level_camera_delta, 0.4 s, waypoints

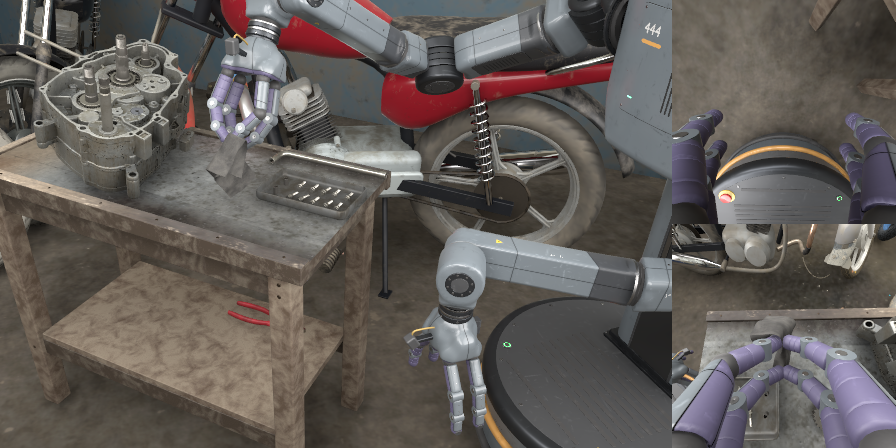R -170 453 1042, -24 84 -49, -90 0 43, 0, tips 22 -9 177, 22 7 175, -22 5 176, -22 -7 175. L 220 873 857, 0 100 0, -33 0 94, 151, tips 22 88 176, 22 -88 176, -22 -88 176, -22 88 176. Camera 1248, 1 52 86, 100 -2 0

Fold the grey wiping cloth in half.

R500500500500500500501t499526485i500467481m500468481r500532481
